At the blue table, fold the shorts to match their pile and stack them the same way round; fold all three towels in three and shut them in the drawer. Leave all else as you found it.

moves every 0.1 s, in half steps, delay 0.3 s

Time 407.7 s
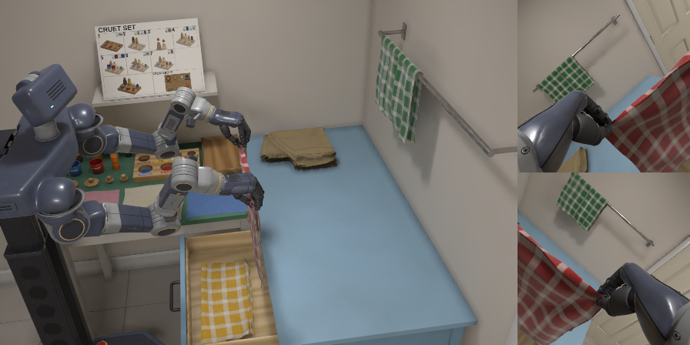C535 R483729547535593512588463531000t515539625i522550625m505550625r488547621l472548609e413753561 L473729625537593497408538507000t515464625i521450626m505449625r488453622l473451609e398752667

hold
hold
hold
hold
hold
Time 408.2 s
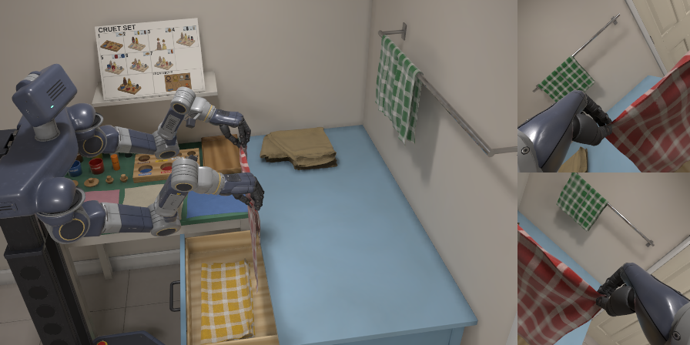C535 R483729547535593512588463531000t515539625i522550625m505550625r488547621l472548609e413753561 L473729625537593497408538507000t515464625i521450626m505449625r488453622l473451609e398752667

hold
hold
hold
hold
hold
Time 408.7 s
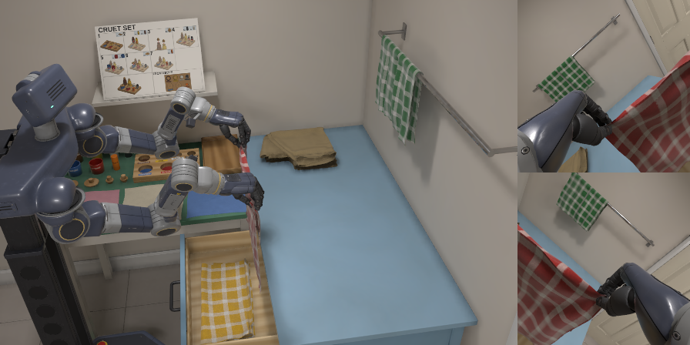C535 R483729547535593512588463531000t515539625i522550625m505550625r488547621l472548609e413753561 L473729625537593497408538507000t515464625i521450626m505449625r488453622l473451609e398752667

hold
hold
hold
hold
hold
hold
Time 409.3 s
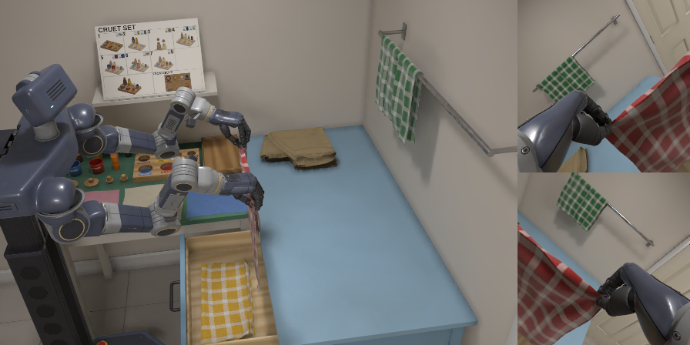C535 R483729547535593512588463531000t515539625i522550625m505550625r488547621l472548609e413753561 L473729625537593497408538507000t515464625i521450626m505449625r488453622l473451609e398752667

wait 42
R498510500 L496510501
R498522498500498500500 L494524501500498500500
R498534498 L494534501
R496542497 L496540499500500502500
R496546499500500502500 L496546499
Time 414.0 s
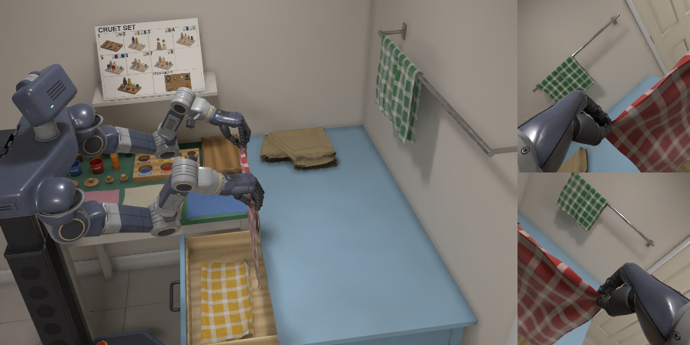C535 R483731547535593512587463531000t515539625i522550625m505550625r488547621l472548609e412755561 L473731626537593497408537507000t515464625i521450626m505449625r488453622l473451609e397754667

R496548499 L496546497502500502500
R496548497500500502500 L496548497
R496550497500500502500 L498550500500500502500
R498550498499500504500e474526496 L498550500499500504500
R500550500497500506500e478522497 L498550500501500506500
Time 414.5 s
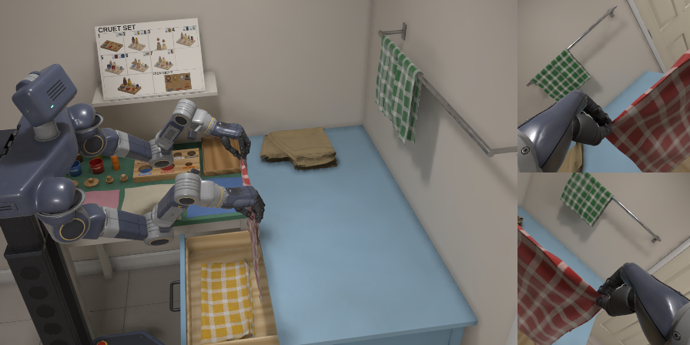C535 R483742547534593512588464532000t515539625i522550625m505550625r488547621l472548609e407763560 L472742626536593497407536507000t515464625i521450626m505449625r488453622l473451609e392762665

R500550500497500506500e479522495 L498548498501500506500
R498548500497500506500 L500546498501500506500
R496544497497500506500 L498544500501500506500e484512498
R496540497499500506500 L496540499501500506500
R492536499499500506500 L490536498501500506500
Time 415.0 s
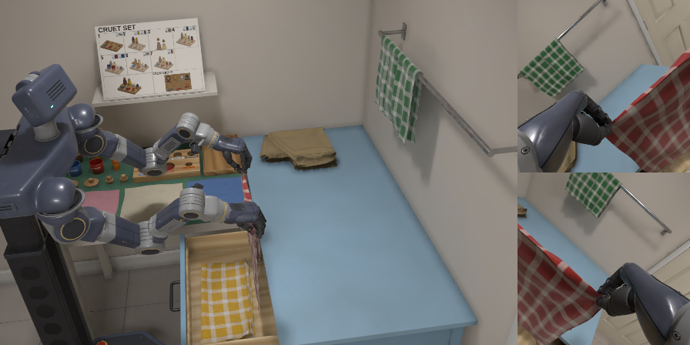C535 R483758547529595511589469532000t515539625i522550625m505550625r488547621l472548609e399772558 L472758626531595498405531507000t515464625i521450626m505449625r488453622l473451609e385771663

R486534498497500506500 L486534496499500506500
R477532494497500506500 L479532495499500506500
R471530493499498506500 L470530495501502506500
R462530494499498506500 L462530494501502506500
R459532494497498506500 L457532491501502506500
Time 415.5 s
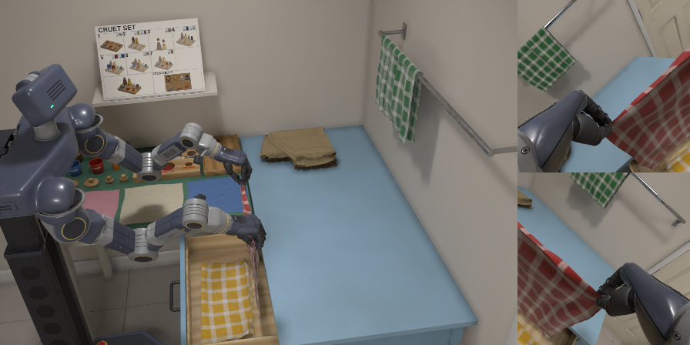C535 R481769547524597508591475533000t515539625i522550625m505550625r488547621l472548609e393777555 L470769625525597498403525507000t515464625i521450626m505449625r488453622l473451609e379775661

R457534493497498506500 L455534493501502506500
R455536493 L455536493501502506500
R455540493499498506500e454526481 L457538493501502506500
R457542491497498508500 L457540493501502506500
R459544492497498508500 L459544494501502506500e453524476
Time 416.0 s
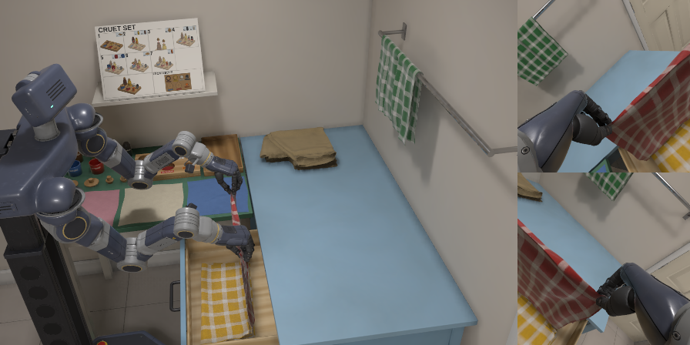C535 R471777545519598507591480535000t515539625i522550625m505550625r488547621l472548609e386782552 L460777624520598498402520509000t515464625i521450626m505449625r488453622l473451609e372781658

R459546494497498506500 L459546494501502508500
R459548494497496508500 L459546494501504508500
R459548492497496508500 L459548492501504508500
R460546494499496508500 L459548494501504508500
R459548494499496508500 L459548494503504509500
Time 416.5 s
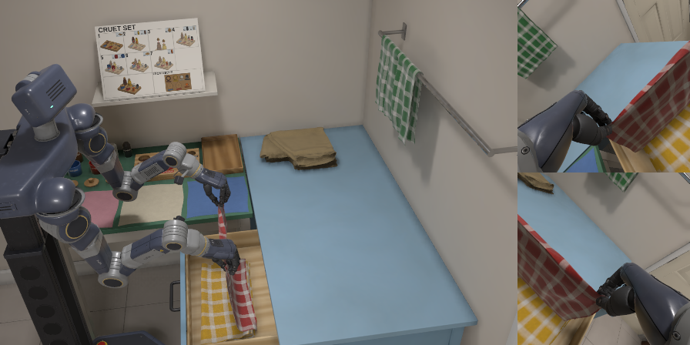C535 R460789544514599505592486537000t515539625i522550625m505550625r488547621l472548609e372790543 L449789623514599498402514510000t515464625i521450626m505449625r488453622l473451609e358788651

R459548494497498508500 L459548494503502509500
R461548492497498506500 L459548492501504508500
R460546494497496506500 L460546494501504506500
R460546494497496506500 L462544496503502507500
R462542494497496506500 L464542496503502509500
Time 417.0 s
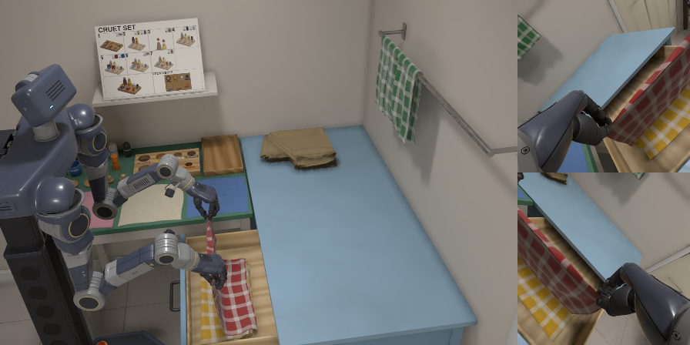C535 R448803542506600503591494540000t515539625i522550626m505550625r488547621l472548609e357794526 L437803621507600499401507514000t515464625i521450626m505449625r488453622l473451609e343794631

R466538497497498506500 L466538495501504506500
R472532498497498506500e481486453 L470532497501504504500
R478526497 L476526498501502504500
R488514498500500502500 L488514500
hold
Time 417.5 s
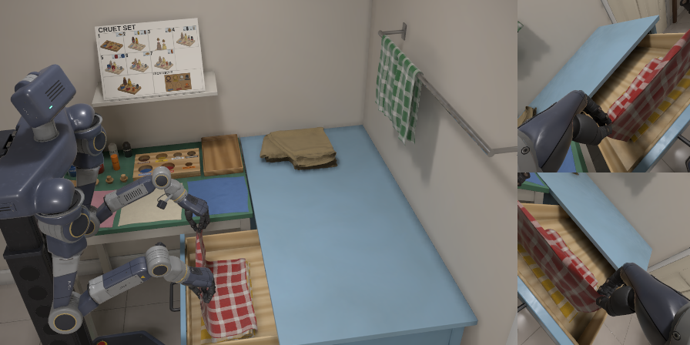C535 R437816540500600500590500543000t515539625i522550626m505550625r488547621l472548609e346790503 L426816619500600500402500517000t515464625i521450626m505449625r488453622l473451609e332789603

Ri496477488 L498500502
R498498500
L498498500
hold
hold
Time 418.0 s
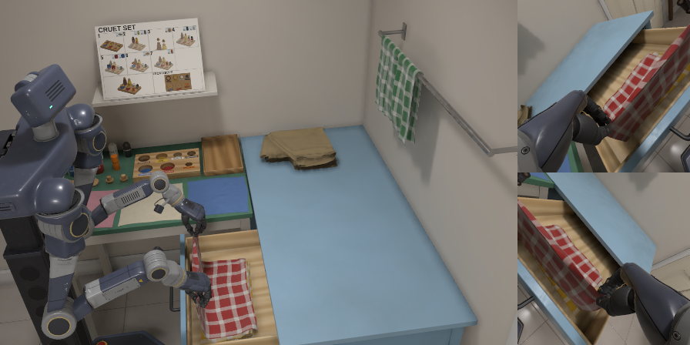C535 R435819540498600499590502543000t515539625i522550626m505550625r488547621l472548609e345790500 L424819619498600500402498518000t515464625i521450626m505449625r488453622l473451609e331789601

hold
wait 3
R503508505 L503508505500498502500
R509518507500502500500 L509518507500496502500
R519528507500506502500 L519528509500494500500e511504506
R525538506500508502500 L525538506500494500500
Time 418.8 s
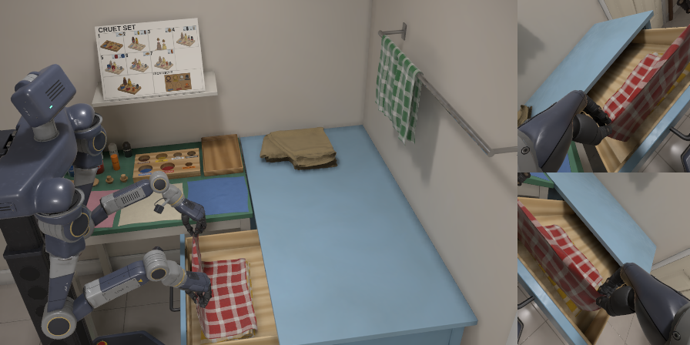C535 R435819540498600499590502543000t515539625i522550626m505550625r488547621l472548609e345790500 L424818619499600501402498518000t515464625i521450626m505449625r488453622l473451609e331789601

R534542505498508500500 L534544505502492502500
R541544506498508500500 L541544506502492502500
R547544507500510502500 L547544507500490500500
R551544508500512502500 L551546508500488500500
R553546508498510502500 L553546508500490502500
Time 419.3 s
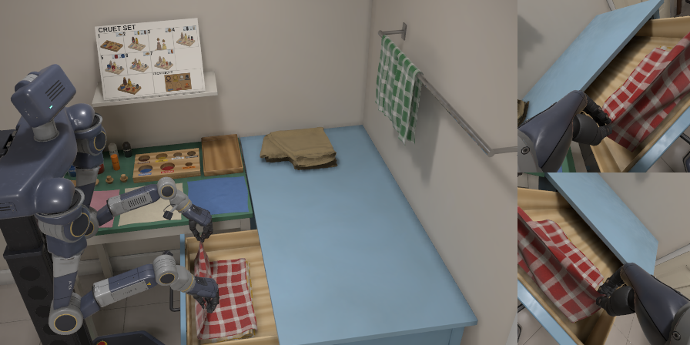C535 R442827542497600499592503538000t515539625i522550626m505550625r488547621l472548609e348792507 L431827620496600501401496512000t515464625i521450626m505449625r488453622l473451609e334791606

R555546509498510502500 L553548510500492502500
R555544509500510502500 L555546511500490502500
R556542507500508500500 L558542507498490502500
R556542507498508500500 L558538505498490500500
R552540506498510502500 L554538504500492500500
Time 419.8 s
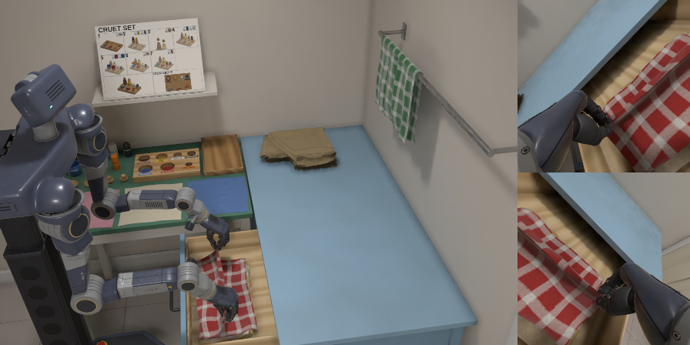C535 R456841544494600498595506529000t515539625i522550626m505550625r488547621l472548609e358794527 L445841623494600501400494503000t515464625i521450626m505449625r488453622l473451609e345793637

R548536505 L550536504500494500500
R544534505500506500500e555476535 L546532503498494500500
R536528506 L536528504498494500500
R526522504498504500500 L526524502500496500500
R516516500 L516516499
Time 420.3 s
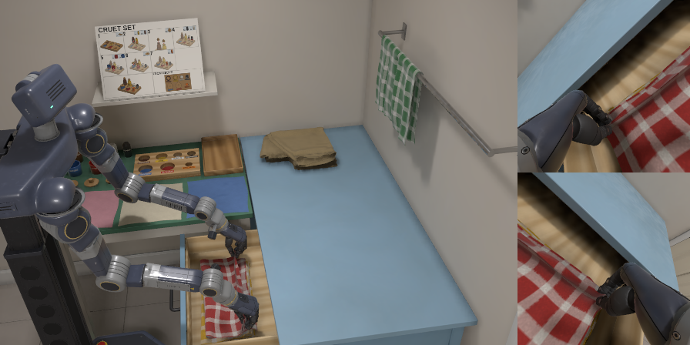C535 R472853546492600499597509522000t515539625i522550626m505550625r488547621l472548609e374789542 L460853625491600500401491495000t515464625i521450626m505449625r488453622l473451609e365787650

R508508501500502498500 L510508500
R502504500
hold
hold
hold
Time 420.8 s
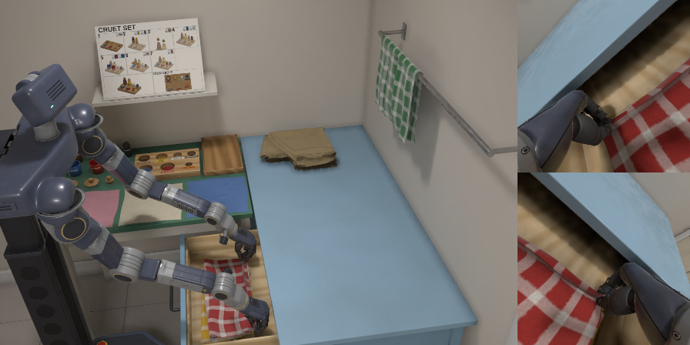C535 R479858547491600498598509519000t515539625i522550626m505550625r488547621l472548609e383786546 L467859626491600499401491492000t515464625i521450626m505449625r488453622l473451609e374784649

hold
R500500500501500492500t505534482i497480490m500491495r499502500l500502500 L500500500501498492500t505465483i497520490m500509495r500499500l499499500
R502498500502500484500t502517492i498494496m499501498r499508501l499507501 L502498498500500484500t502481492i499506497m500500498r499492500l498492501
R502496500503500480500t501497499i499510501m498512500r500515501l499513501 L502496498501500480500t501501498i500490500m500490499r500485500l499484501
R502496498505500479500t500489500i500514501m499512500r500517501l500515500 L502496500503500478500t500508500i499485501m500488500r500484500
R504496501506500477500t501486501i500515500m499514501r501511499l500510500 L504498501504500476500t500511500i499483500m500488500l501493499
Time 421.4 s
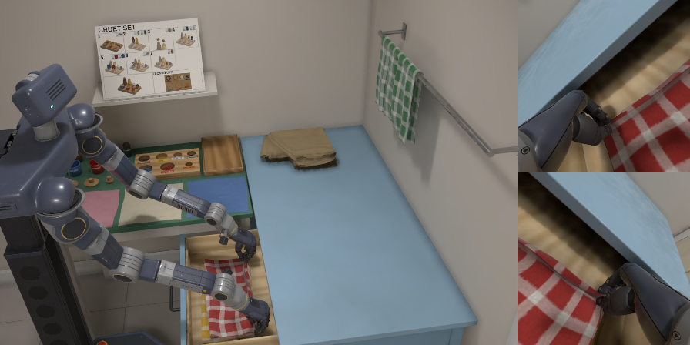C535 R479859547494600499598506519000t515539625i522550626m506550625r488547621l472549609e382786546 L468859626493600500401493491000t515464625i522450626m504449625r488453622l473451609e373784649

R506496501506500477500t500490501i500508499m500507500r500505499l501507499 L504498501502500476500t500509501i500491499m500494500r500495500l501495499
R506496501505500479500t500497500i500502499m500503500 L506496499501500478500t500503500i500498499m500498500
R508496501503500478500 L508494501501500478500i500502500
R510496502504500476500m500499500 L508496501502500476500
R508496501506500477500 L508496501504500476500
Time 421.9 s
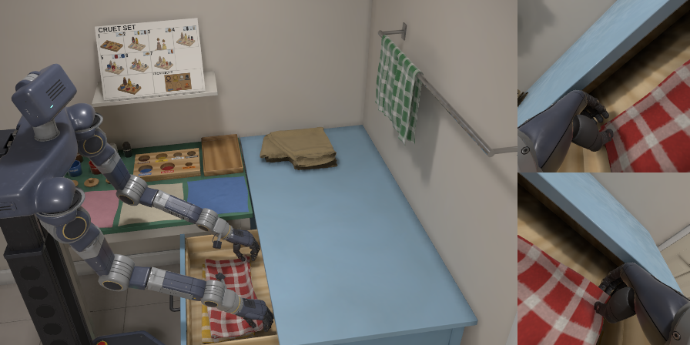C535 R481858548514599503597485519023t515528624i521566626m504566625r488565621l472566610e375790541 L470858626514599501401514492023t515472624i521433626m504434625r487435622l472435609e365788646

R508496501505500481500 L510496502503500480500
R508498499502500486500 L508498501502500486500t500499501
L504500501
R504496501 L502498500500500498500
R498488502502500498500 L498490502
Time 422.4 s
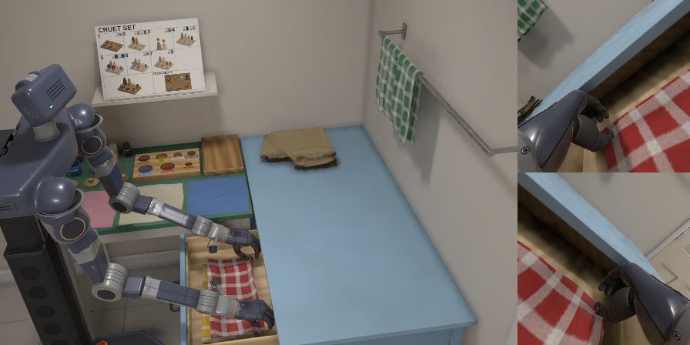C535 R485857548535593507592464518022t515528624i521566625m504565625r487566621l472568609e371792532 L474857626535593503407536492023t515472624i521435626m504434625r487434622l472432609e359792637

R492478501 L490480500
R482472499500500502500m500503501 L478474499500500500500m500499501
R470466497499500504500 L470468497500500502500
R462454494499498506500m500504501 L462456496501502506500
R457442491498496510500m500501500 L457442493500504510500e456504499
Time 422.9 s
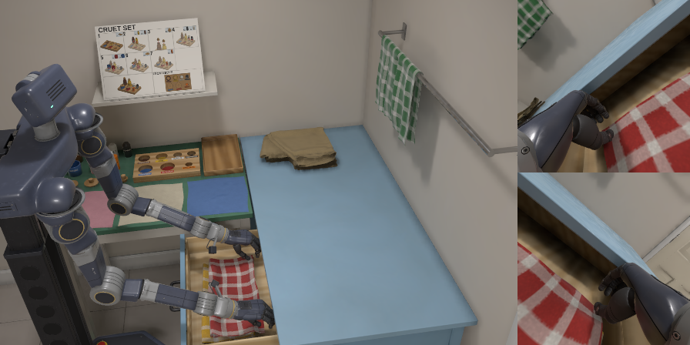C535 R484855548537593507591462518021t515528624i521566625m504563625r487566621l472568609e368793532 L473855626537593503407537492021t515471625i521435626m504436625r487434622l472432609e356792637

R461426492496496512500m500499500 L461426492498504512500
R465414492496496514500 L467414493498506514500
R472406496498496514500 L473406492500506514500
R478406497498496514500 L478406497500504514500
R484410500496494515500e523496544 L484412500500504516500
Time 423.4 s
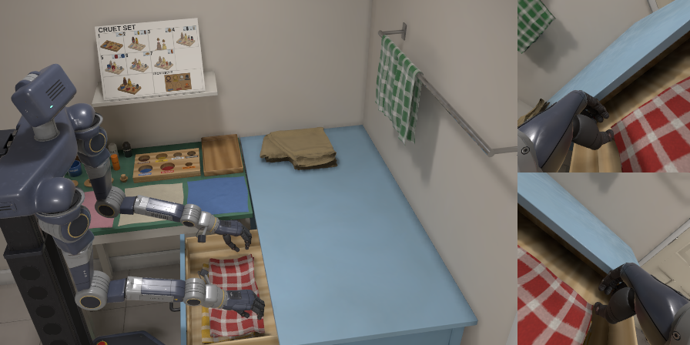C535 R475842547531595506593468520023t515528624i521566625m504566626r487566621l472568609e359794527 L464841626531595502405531493022t515471625i521435626m504434626r487434622l472432609e346793635

R490420500496494515500e533492560 L490420500500506514500
R492438501498494512500e536490554 L494438499500506512500
R494458497498496510500e530492539 L496458499500504510500
R496478497 L496478497499502506500
L496492497
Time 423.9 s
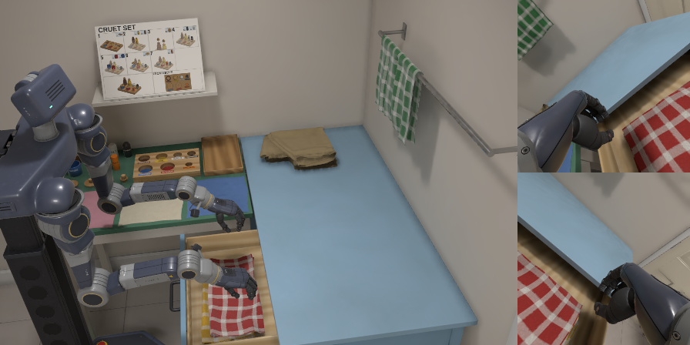C535 R470817546518598505595481525022t515528624i521566625m504565626r487566621l472568609e362793533 L458817624519598501402519498022t515471625i521435626m504434626r487434622l472432609e349792641

hold
hold
hold
hold
L500500502
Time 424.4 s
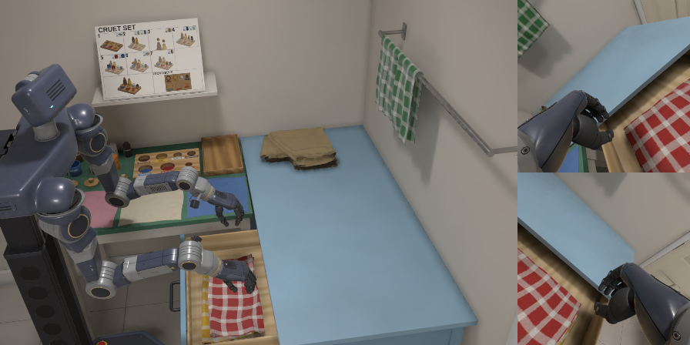C535 R469812546514599504595486527022t515528624i521566625m504565626r487566621l472568609e365792537 L458812624514599500401514500022t515471625i521435626m504434626r487434622l472432609e354790647

L502500502
hold
hold
hold
R505486507508502499500t500491500i500509500m500509499r500509500l500509500 L504486513492496497500t500507500i500493500m500493500r500493500l500493500
R514472516516506499500t500489500i500511500m500512499r500511500l500511500 L510472526485494494500t500512500i500489500m500489500r500489500l500488500
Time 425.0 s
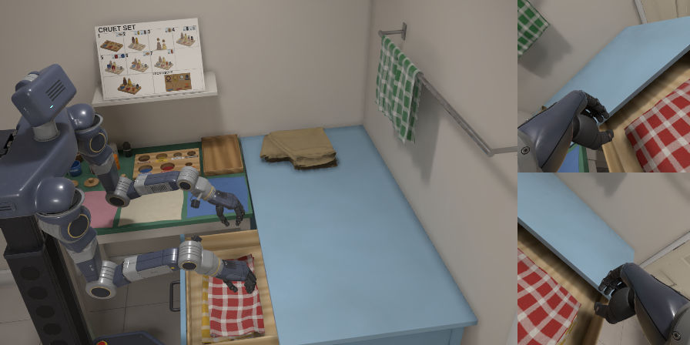C535 R469812546514599504595486527022t515528624i521566625m504565626r487566621l472568609e365792537 L458812625514599500401514500022t515471625i521435626m504434626r487434622l472432609e354790647

R521460523525510498500t500490500m500510500 L518458541477490490500i500490500r500490500l500490500e503492523
R526450526531512497500r500504500l500504500 L523450550470488487500e504490527
R528446529535514495500 L524446554468486485500e504490525
R528448531535514495500 L524446552468486487500
R528448529533514497500 L524446552468486487500
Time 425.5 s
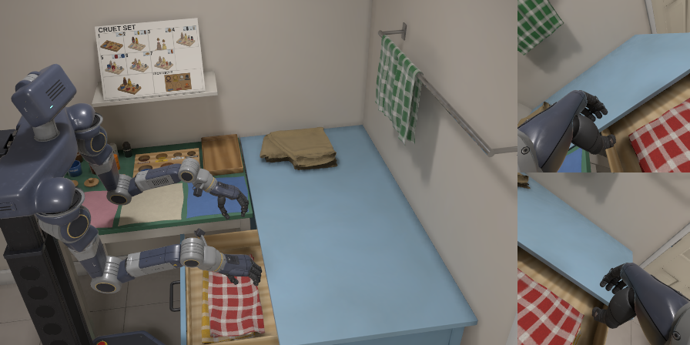C535 R473805550516597518596481519044t515518624i521576625m504577625r487576622l472578609e368791541 L462805631520597487402519492043t515482625i521424626m504424626r487424622l472421609e354789649

R528446529535512497500 L526448553468486485500
R528448531535512495500 L524448552470486485500
R528450531535514495500 L525448550470486487500
R526448530535514495500e515478535 L525448550468488487500
R528448531535514495500 L525448550468488485500
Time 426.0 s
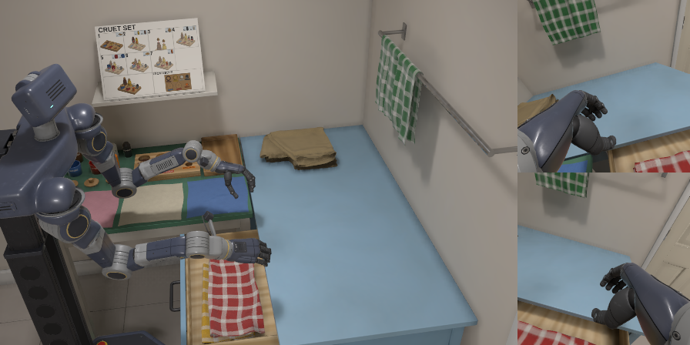C535 R482789561524584549597474497045t515517624i521577625m504577625r487577622l472579609e377786551 L471789646537584460408526471045t515483625i521423626m504423626r487423622l472421609e357786657

R528450531533514495500 L525448550468486485500
R526450528533514495500 L523448548468486487500
R526448530535512495500 L523448548470486487500
R527448533535512495500 L525450548470486485500
R528450531535514497500 L525450548468486485500
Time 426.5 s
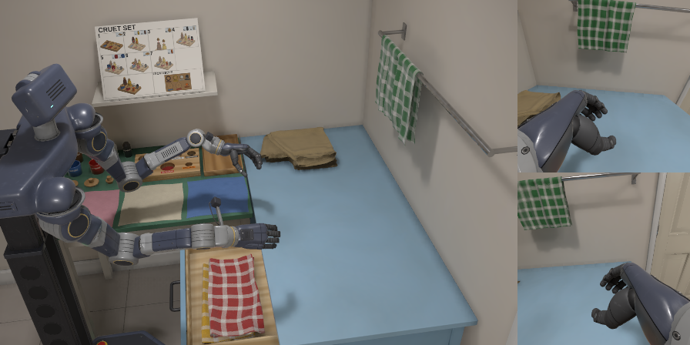C535 R490776570534566567594474478045t515517624i521577625m504577625r487577622l472579609e379781558 L478775658551565444415525453045t515483625i521423626m504423626r487423622l472421609e360783661

R526450530535514497500 L525450546468486487500
R525450532533514495500 L525448546470486487500e520482517
R527450533533514495500 L525448546470486485500
R527450533535514495500e506460539 L523450546468486485500
R525450532535514495500 L525450544468486487500
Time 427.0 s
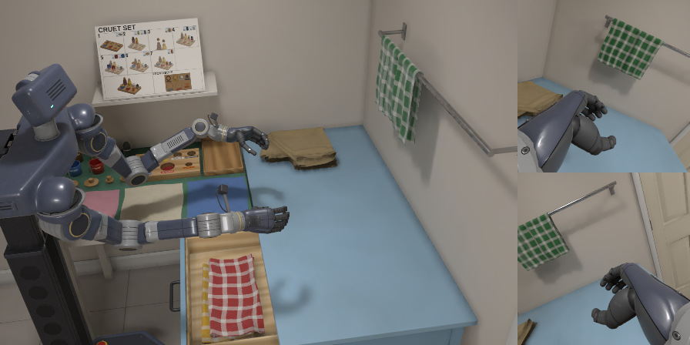C535 R499761579545539580589482459045t515517624i521577625m504577625r487577622l472579609e381774567 L486761672565539435425518436045t515483625i521423626m504423626r487423622l472421609e365780664

R525450532535514497500 L525448546468486487500
R526452530533512497500 L524452542470486487500
R520462525527510496500 L517462533478488488500
R512474516519508497500 L511472520485492492500
R505486507 L505484509492496497500
